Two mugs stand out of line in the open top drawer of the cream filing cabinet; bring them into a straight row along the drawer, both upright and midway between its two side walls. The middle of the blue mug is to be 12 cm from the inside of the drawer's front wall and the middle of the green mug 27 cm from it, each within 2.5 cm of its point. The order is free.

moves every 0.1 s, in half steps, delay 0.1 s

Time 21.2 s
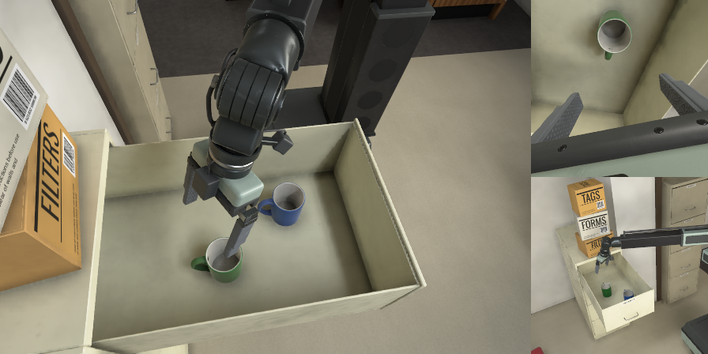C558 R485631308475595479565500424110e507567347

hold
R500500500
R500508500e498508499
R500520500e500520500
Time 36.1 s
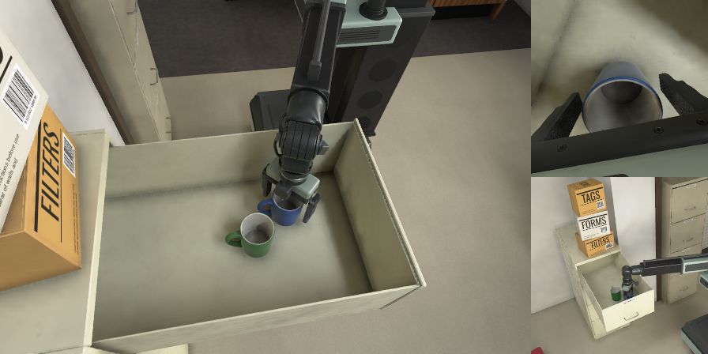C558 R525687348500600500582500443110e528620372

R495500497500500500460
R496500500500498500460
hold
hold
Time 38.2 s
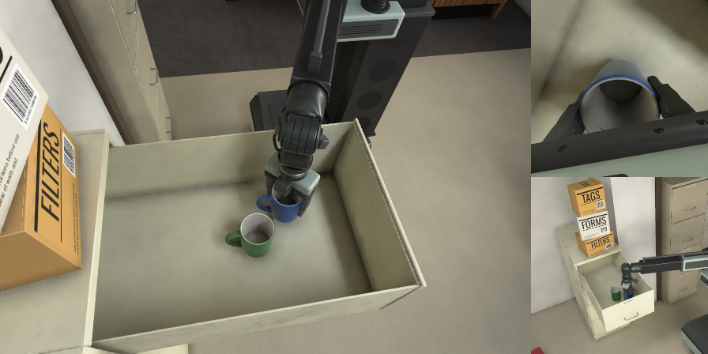C558 R524681347500600500582500443079e527614372

hold
hold
R518500496
R540500490
R554500477
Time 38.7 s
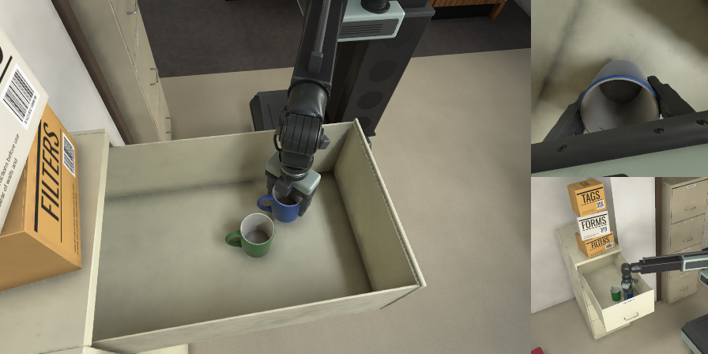C558 R527681346500600500582500443079e531614371

R560500465
R556500451
R546500445
R529500452
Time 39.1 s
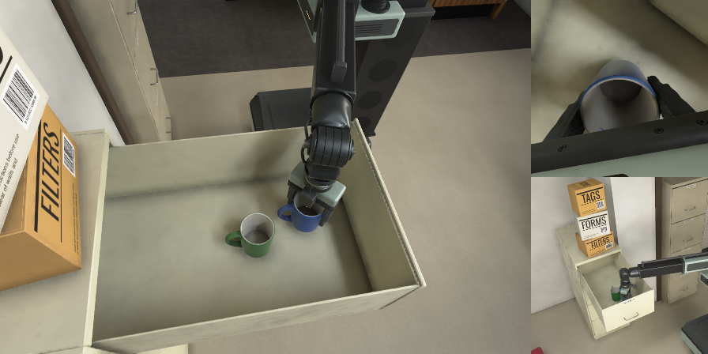C558 R538681339500600501582500443079e540614364

R517500466
R507500483
R503500495
R500498500499500502500
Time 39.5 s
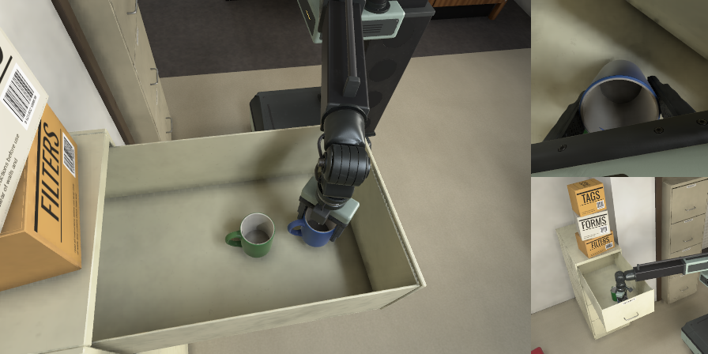C558 R542682331500600500582500443079e543614356

hold
hold
hold
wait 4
R499504502e500506500
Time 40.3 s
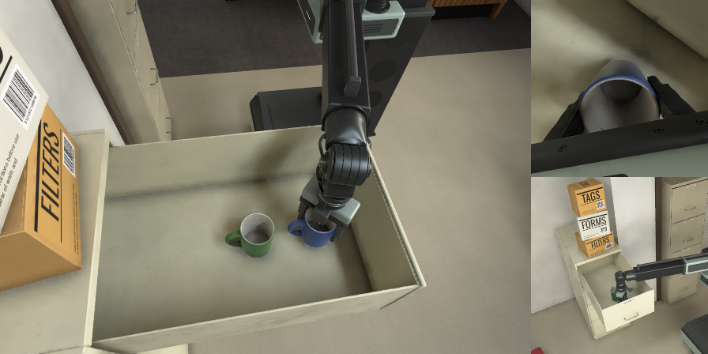C558 R542681331500600500582500443079e544614356

R499516502e500518500
R500526500e500530500
R500528500e500530500
R500516500e500518500
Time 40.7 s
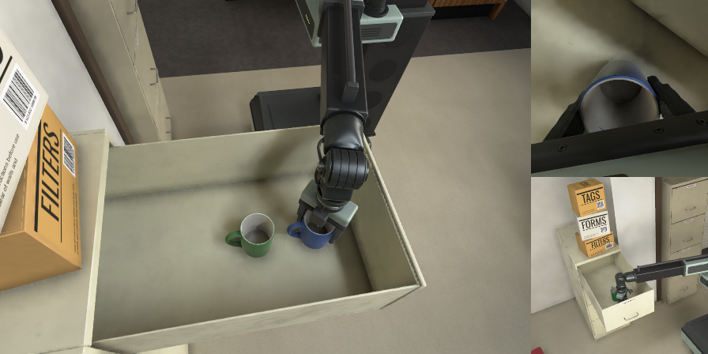C558 R542686331500600500582500443079e544619356

Re500506500
hold
hold
hold
R500502500500500500531
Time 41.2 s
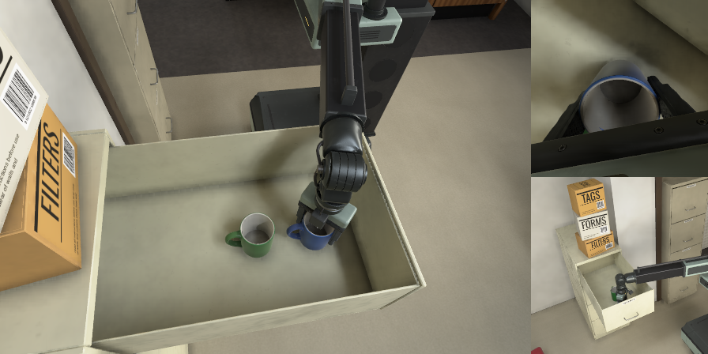C558 R542687331500600500582500443079e544620356

hold
hold
R500500500
hold
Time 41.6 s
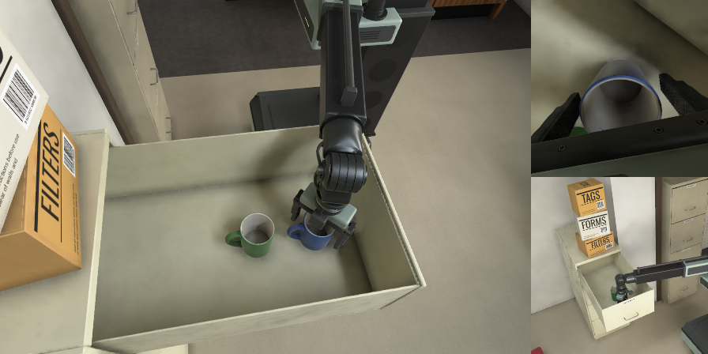C558 R542687331499600500582501443110e544620356

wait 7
R500498500
R500492500e500492500
R500480500e500480500
R500468500e500470500
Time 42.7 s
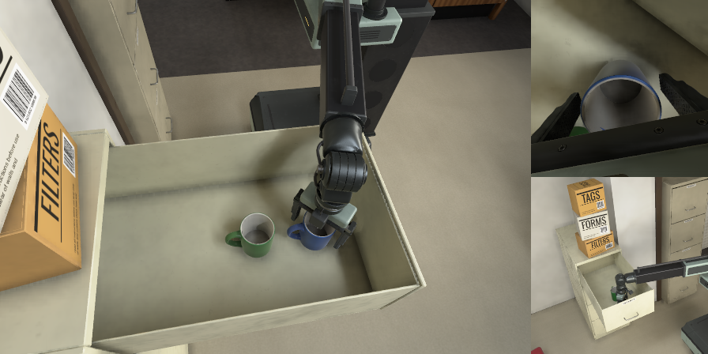C558 R542686331500600500582500443110e544619356

R500458500e500462500
R500450500e500458500
R500442500e500456500
R500442500e500458500
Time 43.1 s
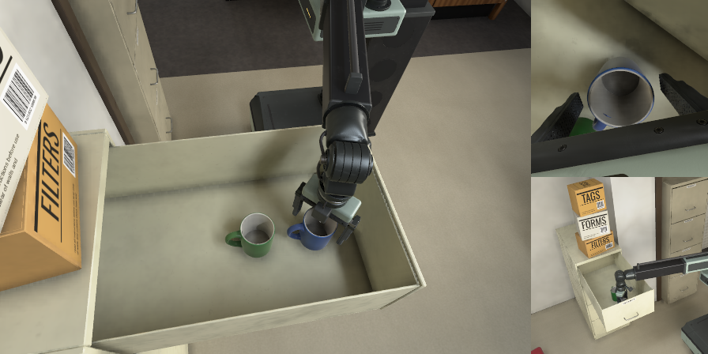C558 R542677331500600500582500443110e544609356

R500446500e500458500
R500444500e500458500
R500444500e500458500
R500442500e500458500
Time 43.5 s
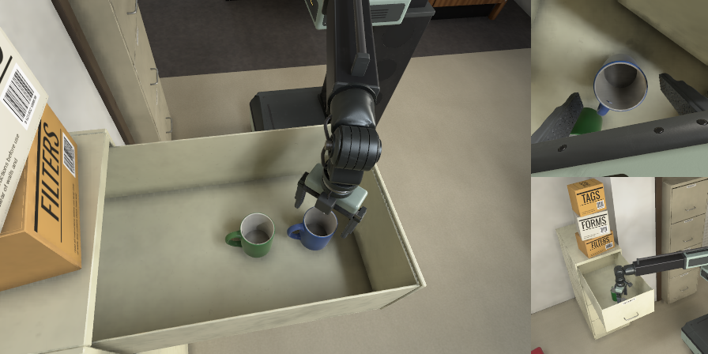C558 R542668331499600500582500443110e544601356

R500444500e499458502
R500442500e499458502
R500444500e499458502
R500444500e499458502
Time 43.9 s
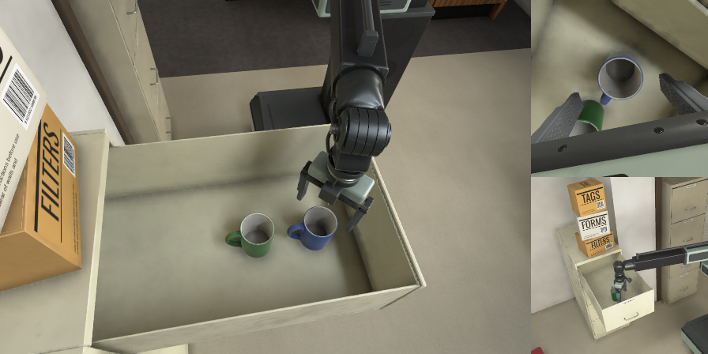C558 R542657331500600500582500443110e544589356

R500444500e499458502
R499444502e499458502
R499444502e499458502
R500450500e500458500
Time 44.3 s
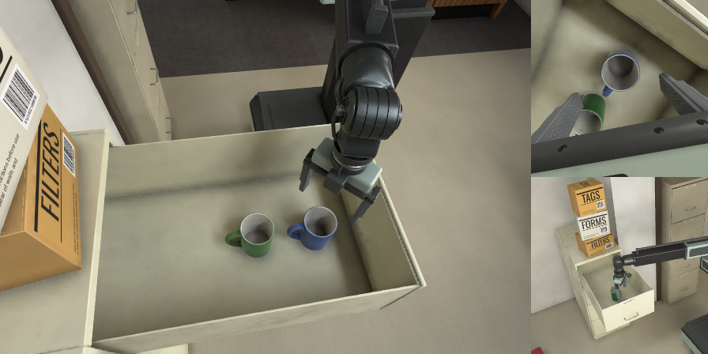C558 R542647332500600500582500443110e544579356

R500460500e500460500
R500474500e500476500
hold
hold
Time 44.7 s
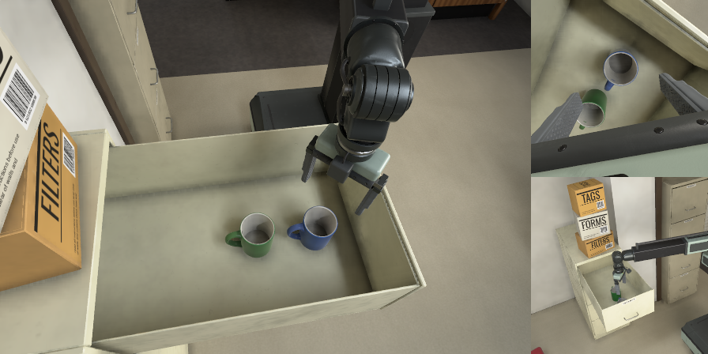C558 R542640332500600500582500443110e544573356

hold
hold
hold
hold
